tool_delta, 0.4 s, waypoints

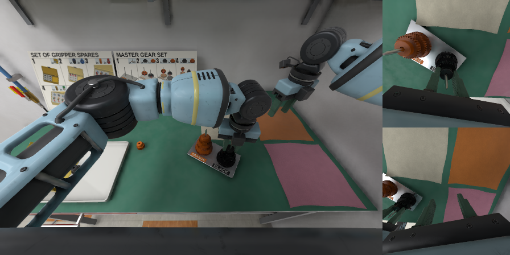R 319 309 353, 0 100 0, 94 0 34, 53. L 140 391 248, 0 100 -1, 98 0 -18, 28. Base. Head 0 49. Camera 1312, 0 75 66, 100 0 0

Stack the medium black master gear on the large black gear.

R500500500 L501500500500500500513 B500500500 E500500
